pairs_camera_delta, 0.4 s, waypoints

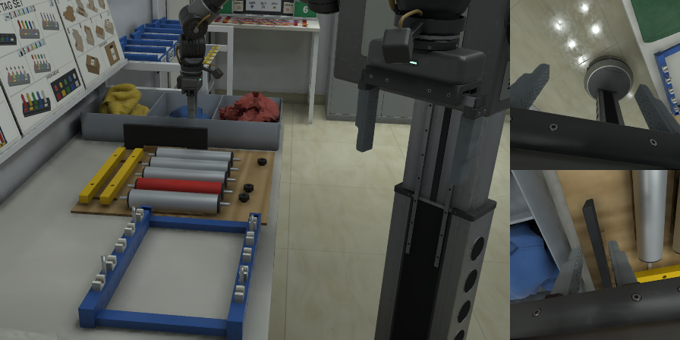R -196 -180 1806, -3 92 39, -7 39 -92, 34. L 170 -16 635, -3 92 39, -68 -31 66, 110. Base. Camera 691, 3 -92 -39

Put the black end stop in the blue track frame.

R: position x=+0 y=+10 z=+4 | L: position x=+0 y=+9 z=+4 | base forward=+0 left=+0 turn_left=+0.0
